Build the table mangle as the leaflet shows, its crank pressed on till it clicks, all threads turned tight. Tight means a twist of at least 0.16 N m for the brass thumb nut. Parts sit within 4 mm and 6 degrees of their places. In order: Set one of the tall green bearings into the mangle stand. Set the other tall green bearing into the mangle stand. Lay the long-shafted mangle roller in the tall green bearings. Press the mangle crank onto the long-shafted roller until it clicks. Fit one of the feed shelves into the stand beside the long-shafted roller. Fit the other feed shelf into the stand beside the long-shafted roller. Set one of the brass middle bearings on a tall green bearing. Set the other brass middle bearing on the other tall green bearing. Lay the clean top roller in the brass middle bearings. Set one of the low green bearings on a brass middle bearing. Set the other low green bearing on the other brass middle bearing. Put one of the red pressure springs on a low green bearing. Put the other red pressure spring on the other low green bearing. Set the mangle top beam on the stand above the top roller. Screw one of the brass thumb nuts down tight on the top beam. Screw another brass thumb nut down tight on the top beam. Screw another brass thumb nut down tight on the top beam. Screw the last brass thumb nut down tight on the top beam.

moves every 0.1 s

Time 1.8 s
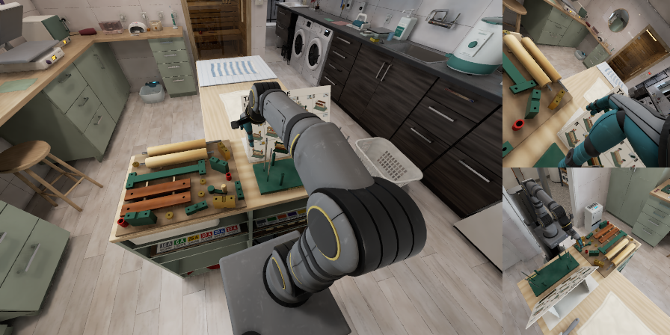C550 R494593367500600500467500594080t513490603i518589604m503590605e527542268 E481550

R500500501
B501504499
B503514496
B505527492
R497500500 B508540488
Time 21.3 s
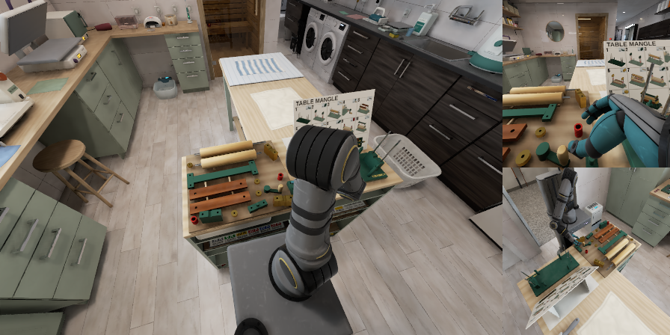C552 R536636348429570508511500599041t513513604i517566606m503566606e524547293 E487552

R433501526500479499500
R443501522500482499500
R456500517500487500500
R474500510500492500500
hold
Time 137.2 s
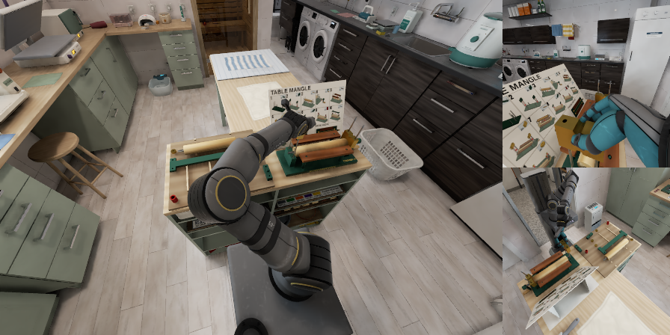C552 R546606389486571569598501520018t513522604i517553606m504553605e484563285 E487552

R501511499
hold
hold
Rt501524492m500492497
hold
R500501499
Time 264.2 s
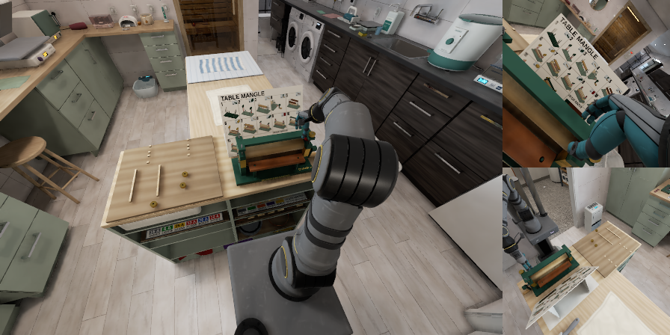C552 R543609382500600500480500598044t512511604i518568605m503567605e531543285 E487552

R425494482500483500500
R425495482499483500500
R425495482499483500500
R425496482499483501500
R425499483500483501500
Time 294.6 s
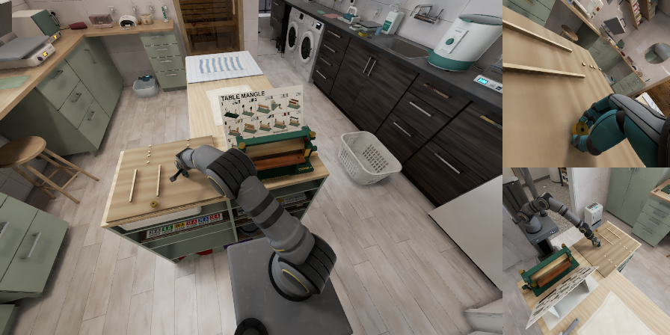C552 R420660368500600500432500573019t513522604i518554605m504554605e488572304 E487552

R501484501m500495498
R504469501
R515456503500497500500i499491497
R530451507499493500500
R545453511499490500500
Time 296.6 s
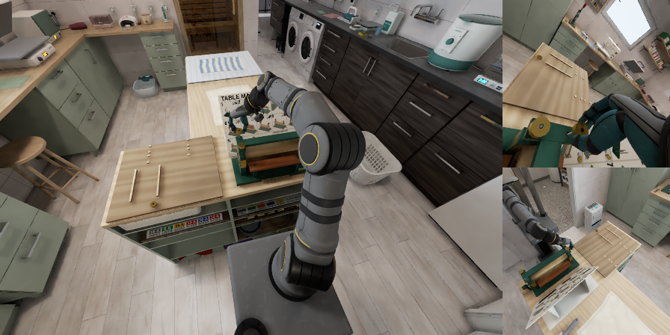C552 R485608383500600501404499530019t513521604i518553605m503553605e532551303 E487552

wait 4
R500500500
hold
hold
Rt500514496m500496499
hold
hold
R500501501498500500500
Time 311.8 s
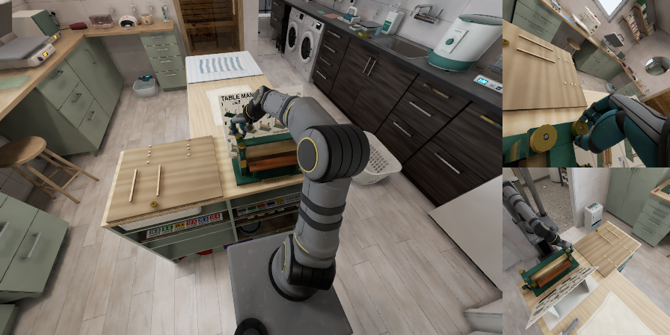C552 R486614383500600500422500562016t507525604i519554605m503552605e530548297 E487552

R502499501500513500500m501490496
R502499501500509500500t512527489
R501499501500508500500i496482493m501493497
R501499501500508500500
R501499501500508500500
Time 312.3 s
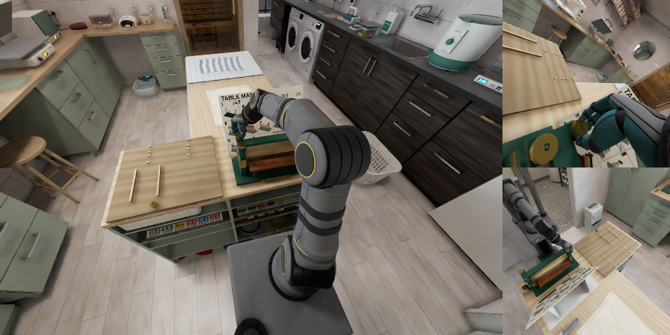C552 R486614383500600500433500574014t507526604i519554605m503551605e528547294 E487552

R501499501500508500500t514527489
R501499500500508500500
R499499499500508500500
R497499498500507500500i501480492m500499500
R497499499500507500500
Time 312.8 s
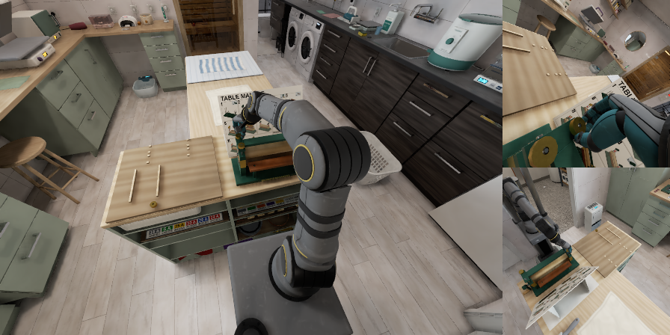C552 R487614384500600500443500582011t510527604i517555605m503546603e527546292 E487552

R497499499500508500500
R497500498500513500500
R496500498500517500500t511525489m500498499
R496499498500513500500
hold
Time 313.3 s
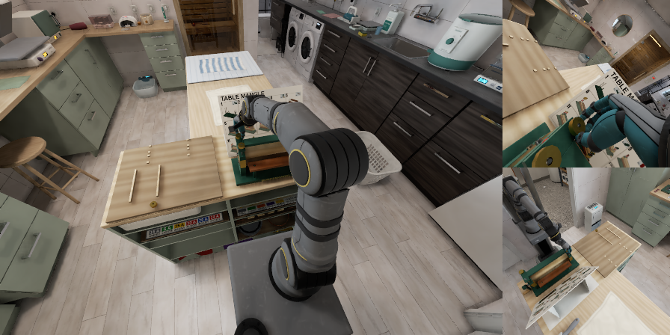C552 R487614384500600501460499592009t509528604i520554605m503545603e525545290 E487552

hold
Rt514525488i496480491
hold
R499500500500500500500
Rt515525488i500481492
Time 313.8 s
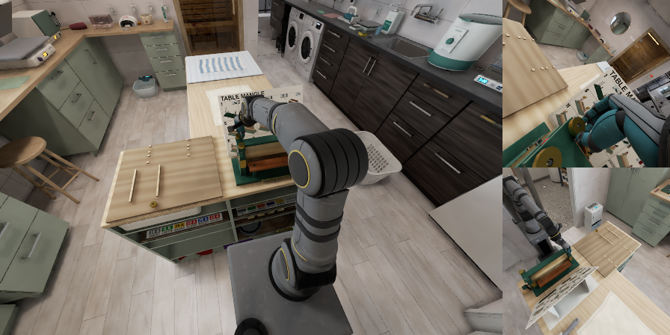C552 R487614384500600501461499592007t511529603i514552604m503544602e524545289 E487552

R497499499t513523489i502484494
hold
Rt509522490i502486495
Rt506515495i501491497
Rt501504499i500498499
Rt500499500i499500500m500501500
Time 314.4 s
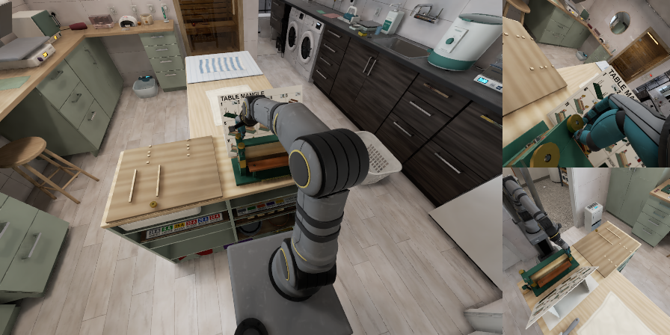C552 R488614384500600501462499592006t514529603i515551604m503544602e524545289 E487552

Rt501499499i499501499m500502500
Rt502499499i500501499m500503500
Rt502499499i500502499m500503500
Rt503494500i501508500m500510501
Rt503490501i502513501m500513502
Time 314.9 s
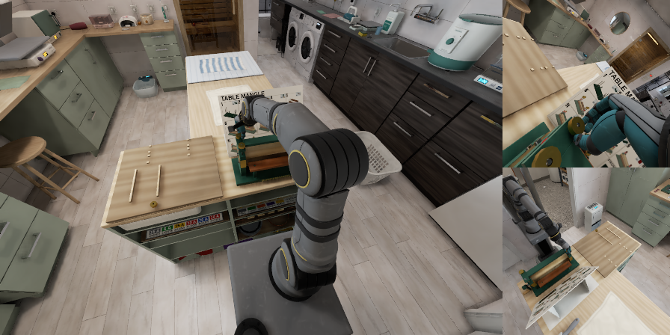C552 R487614384500600501462499592015t511524603i514556604m503548602e525545289 E487552

Rt503489501i502514501m500513502
Rt502492501i503506501m500509502
Rt500498501i502499501
Rt499501500i501495500
Ri500496500
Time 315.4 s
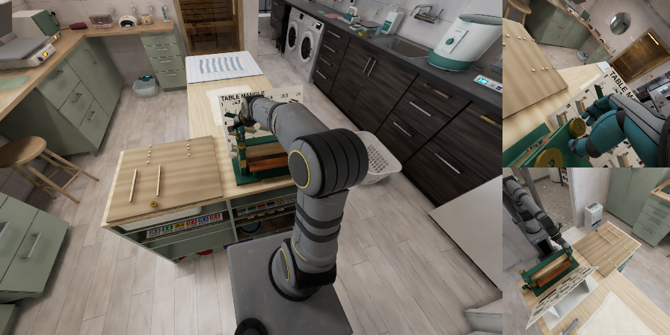C552 R487614384500600501461499592036t514514605i518565605m503562605e525545289 E487552

Rt499502500
hold
hold
R499500500500501500500
R498500499499501500500
hold
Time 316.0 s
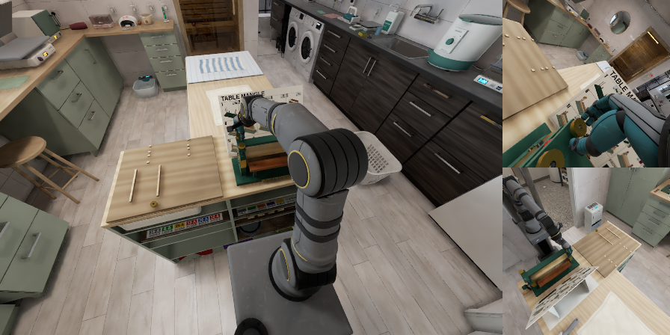C552 R487614383500600501462499593033t513516605i517563605m503562605e525545289 E487552

hold
R500499500
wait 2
Rt500505500i500496500m500496500
hold
Rt500505500i500496500m500496500
Rt500505500i500496500m500496500
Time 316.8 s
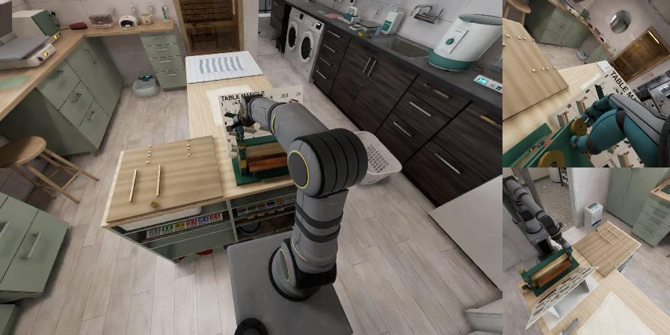C552 R486614383500600500462500593026t513520605i517559605m503558605e524545289 E487552

Rt500505500i500496501m500496501
Rt500500499i500496500m500496500
Rt500499500i501500500m500495500
Rm500495500
Ri500501500m500495500
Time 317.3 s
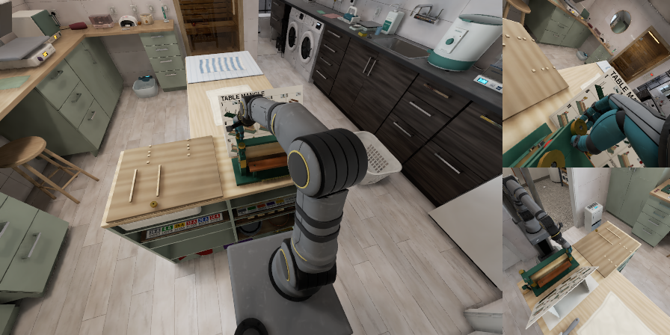C552 R486614383500600500462500593021t513520605i518557605m503552605e525545289 E487552

Rm500495500
Rt500506499i500497499m500499499
Rt501513497i500492498m500497498
Rt501514497i500491498m501497498
Rt501514496m501495498
R500500501500505500500t501516495i499490497
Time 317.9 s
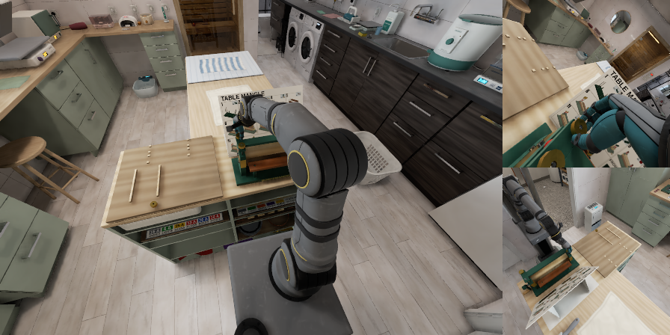C552 R486614383500600500462500593017t513523605i518556605m504551605e524545289 E487552

R500500500500512500500t501518494i499489496m500493497
R500500500500519500500
R500500500500522500500t503518494
R501500501500523500500t504519494i499489497
R501500501500523500500t506522492i499487496m501492496
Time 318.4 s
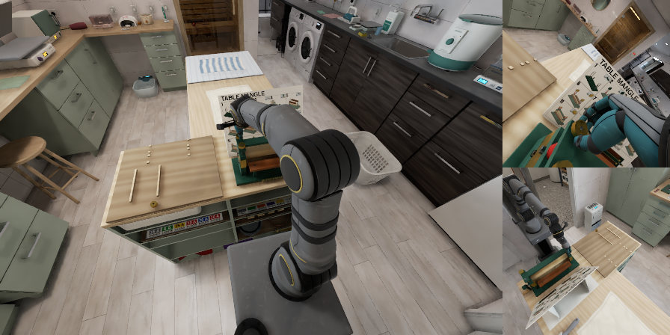C552 R486614383500600500491500600016t508524604i518554605m503551605e522545288 E487552

R501499500500524500500t508524491i499486496m501491496
R501499500500524500500t510526490i499486495m501490495
R501499500500524500500m500489495
R501500500500523500500t513525491
R501499500500520500500
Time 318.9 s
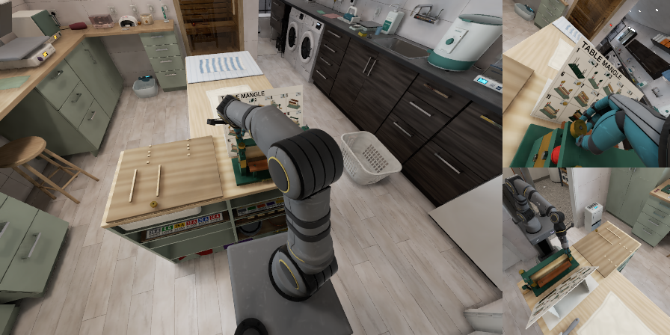C552 R487614383500600500527500596012t507526604i518554605m504547603e517546290 E487552

R499499500501515500500t514524490i498485494m500494497
R497499501501511500500m500497499
R497499501500508500500
R497499502500508501500
R497499502500507501500t514523490
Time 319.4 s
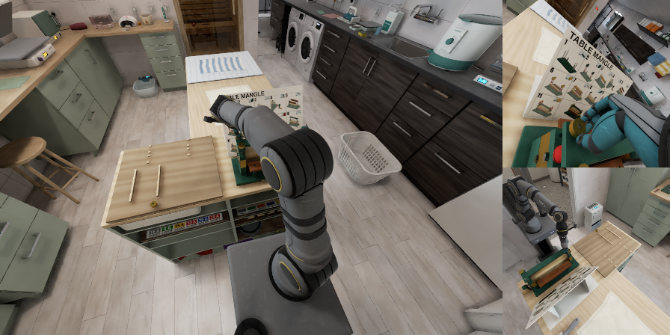C552 R487614383501600500543499590010t507527603i517553604m503546603e514547291 E487552

R497499502500506501500
hold
Rt516523490i500485494m500498499
R496499502
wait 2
R500500501500500500500t517523490m500499500
hold
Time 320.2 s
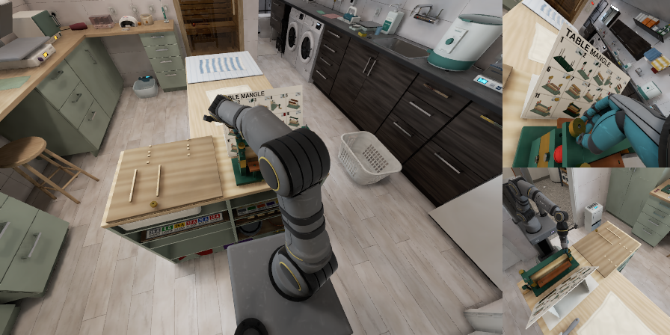C552 R487614383501600500547499588010t508527603i517553604m503546603e513548292 E487552

hold
Rm501498498
hold
R495500504
Rt510518493i500490496m500499500
Rt504507498i500496499m500500501
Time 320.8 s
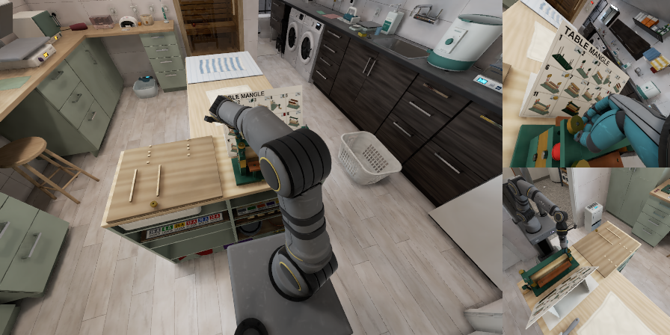C552 R488615382501600500547499588007t512528603i517551604m504543601e513548292 E487552

Rt500499500i500501500m500501501
Ri500501500m500502500
Rt502499500i500502500m500503500
Rt503499500i500502500m500504500
Rt504496500i500505500m500508501
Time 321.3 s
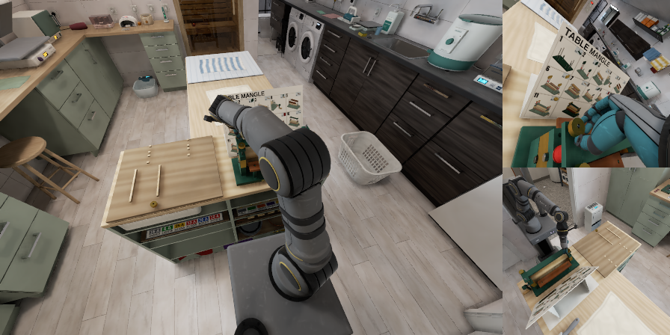C552 R488614383501600500547499588013t509524603i516555604m504546602e514548292 E487552

Rt505491501i501511501m500514503
Rt506490501m499514503
Rt505491501i501506501
Rt501497500i501500500m500505501
Rt499501500i501498500
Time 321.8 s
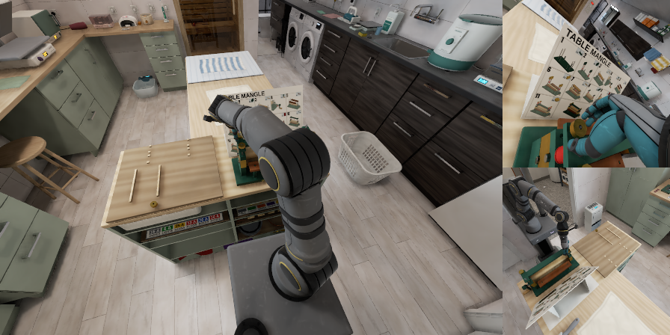C552 R487614383501600500547499588036t514514604i518564605m503561605e514548292 E487552

Rm500502500
Ri500499500m500501500
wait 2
R499499501500495500500
R498499502500490501500
R498498502500486501500
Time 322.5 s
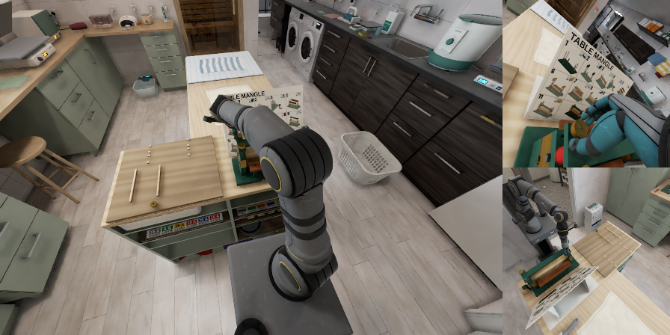C552 R486614383500600500540500592034t513516604i518563605m504562605e514547291 E487552

R500499501500486500500
hold
R501500500500496500500
hold
hold
Rt500503500i500498500m500497500
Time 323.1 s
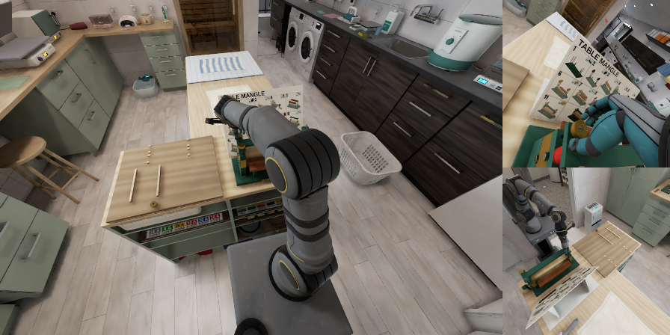C552 R486614383500600500530500595034t513516604i518563605m504562605e516546290 E487552

Rt500505500i500496500m500495500
Ri500496500
Rt499504500i500496500m500495500
Rt499504500i500496500m500495500
Rt500499500i500496500m500495500
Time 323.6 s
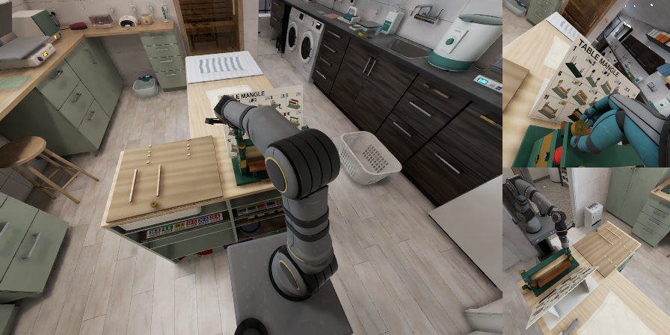C552 R486614383500600500530500595023t513520605i518557605m504555605e516546290 E487552

Rt500499500i500496500m500495500
Ri500495500m500495500
Ri500501500m500495500
Rm500497500
R500500500t501511498i500493498m500498499
Rt502521494i499487496m500495497
R500500500500501500500t501517496i499489497
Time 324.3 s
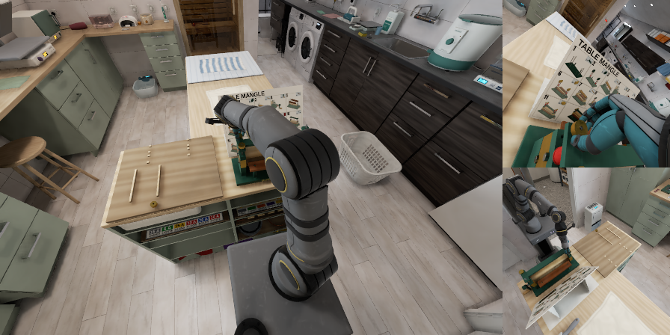C552 R486614383500600500530500595018t513521604i518554605m503550605e516547290 E487552

R500499500500508500500t501517495i499489497m500494497
R500499501500516500500t501518494i500488496
R500500501500521500500
R500500500500522500500t503517495
R501499500500523500500t505520494i499487496m501493497
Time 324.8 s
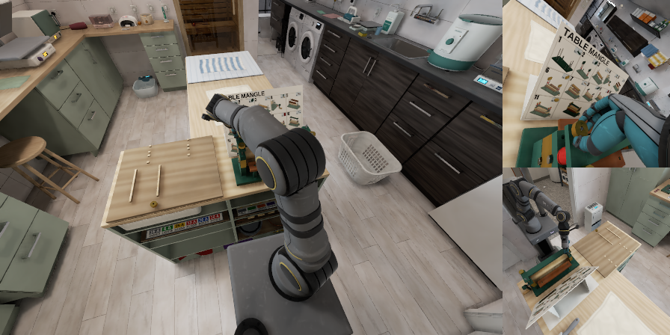C552 R486614383500600500554500584017t509522604i518553605m503550605e513548293 E487552

R501499500500523500500t506523492i499486495m501492496
R501499500500523500500t508525491i498484494m501491496
R500499500500523500500
R500499500500523500500t511525491
R500499499500522500500t513525491i499486494m500490495
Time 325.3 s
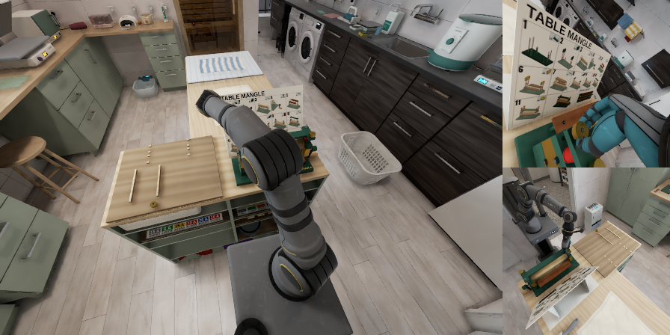C552 R486614383501600500580499560016t505523603i517552605m504551605e507553298 E487552

R500499499500518500500
R500499499500513500500t516525491
R500499499500509500500
R500499499499508501500t518525491
R501499500500498500500
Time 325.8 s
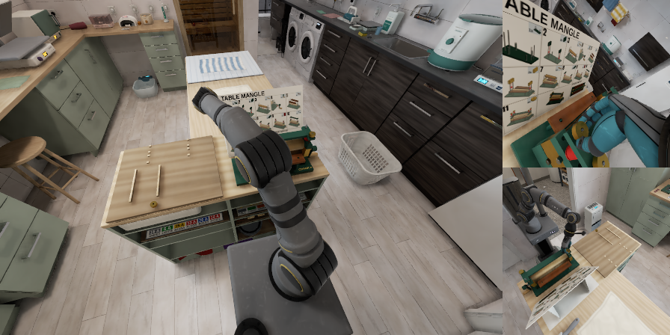C552 R486614383500600500590500544016t505523603i518552604m504552605e503557301 E487552

Rt519525490m499489495
hold
hold
Rt518526490m501491496
Rt510513497i499492498m501496499
Rt499500500i500499500m500501500
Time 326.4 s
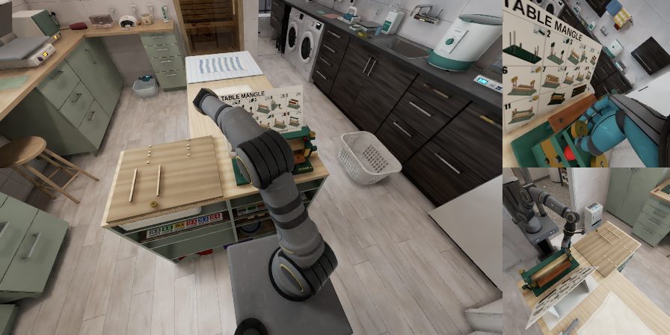C552 R486614383501600501587499549016t507523604i518553605m503550605e504556301 E487552

Rt499499500i500501500m500502500
Rt500498500m500502500
R500500501t501498500i500502500m500502500
Rt501497500i500502500m500503500
Rt504492500i500510500m500512500
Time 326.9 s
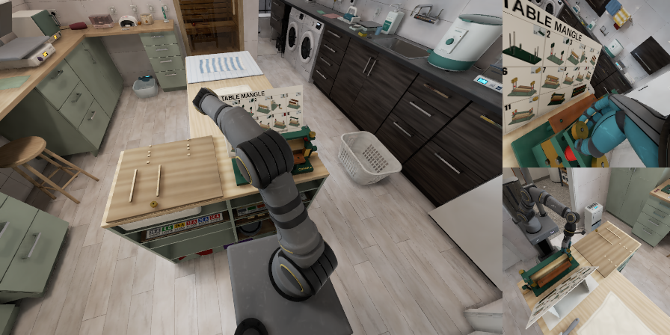C552 R486614383501600501587499549022t506520604i519555605m503554605e504556301 E487552

Rt506489500i499513500m500514500
Rt505492501i499510500
Rt504497501m501506500
hold
hold
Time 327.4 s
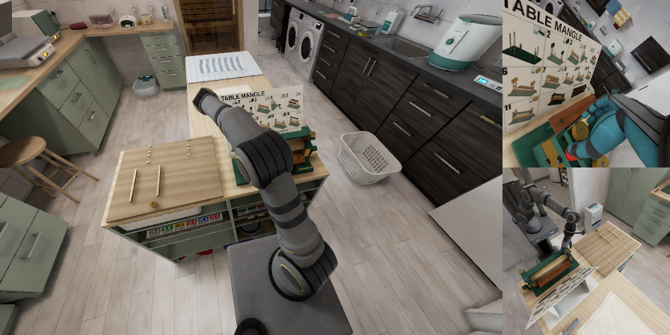C552 R486614383501600501587499549044t512511605i518567605m504568605e504556301 E487552

R499494499500499500500
R497484497500497500500
R489476492500491500500
R478474486500481500500
R466477480500473500500
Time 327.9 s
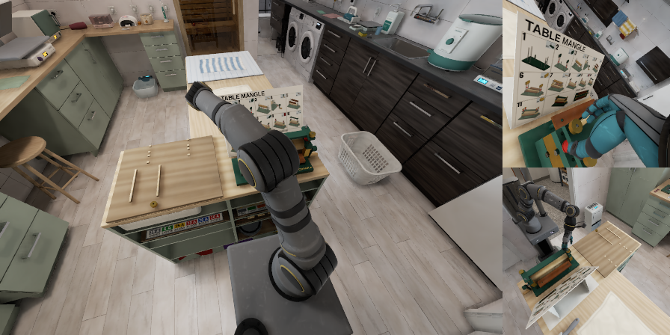C552 R482607380501600501582499558043t512511605i518567605m504568605e505554297 E487552

R457482475500469501500
R455491473500469501500
R458500474499470500500
R463508477499470500500
R469513481500469500500
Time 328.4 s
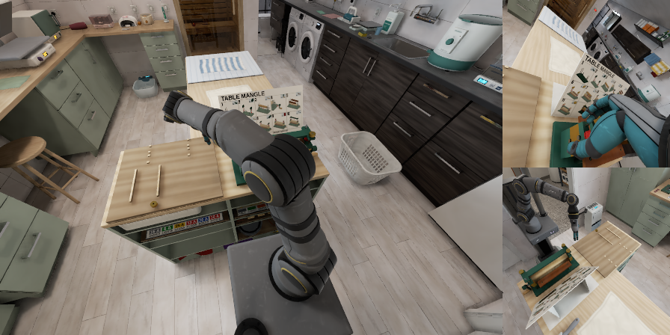C552 R461605368501600500540499591043t512511605i518567605m504568605e508548288 E487552

R471517482500468500500
R469522482500468500500
R466526480499469500500
R464527479499469501500
R464528478499469501500
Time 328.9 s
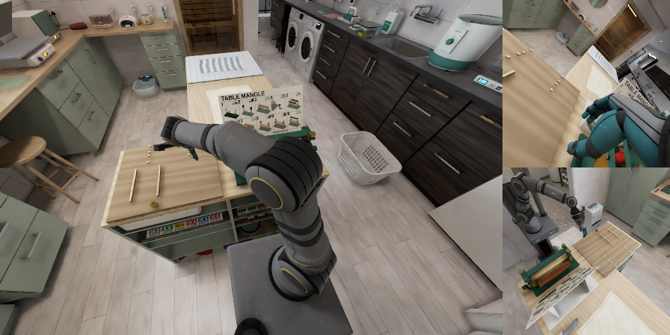C552 R446616359501600500491500600043t512511605i518567605m504568605e510547286 E487552

R464528478500468501500
R464529478500468501500
R463529478500469500500
R463528478499469500500
R464528478499469500500
